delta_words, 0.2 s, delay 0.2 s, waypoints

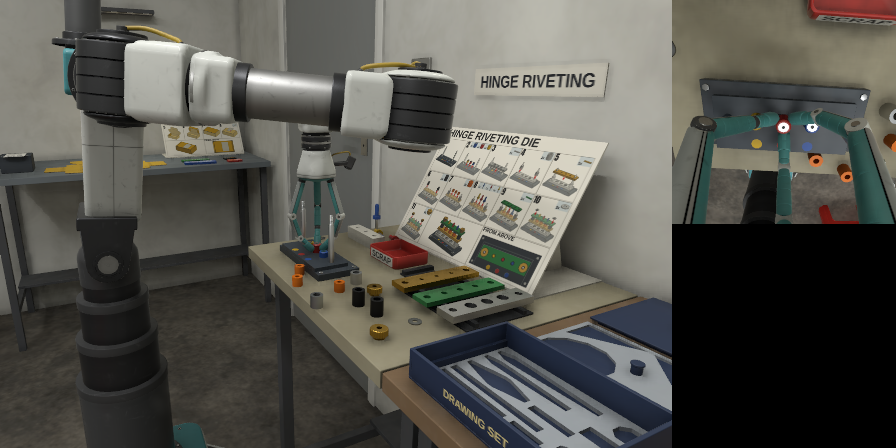R -40 320 981, 0 100 0, 1 0 -100, 13, tips 0 -13 198, 10 6 198, -12 7 198. Base. Camera 356, 0 27 96, 100 0 0

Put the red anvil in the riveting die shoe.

R down 2 tipaway 0 close 12t500506498i491495497m509495496 B500500500
